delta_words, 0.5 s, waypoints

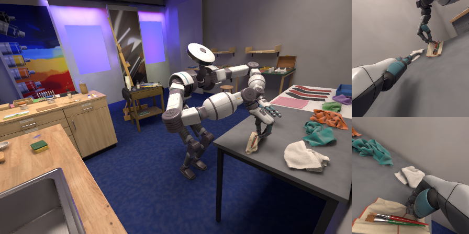R 469 525 834, -2 100 7, 65 6 -75, 0, tips 20 49 154, 29 65 155, 6 62 154. L 665 590 1142, 4 91 -42, -10 42 90, 35, tips 73 -128 92, 38 -177 119, 6 -189 126. Base. Camera 1407, -3 41 91, 100 8 0

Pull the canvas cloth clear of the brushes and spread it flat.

R right 16 up 18 near 11 tipaway 0t503519493i499485494m501496498 L right 0 close 1t500500500i500500501m500500500
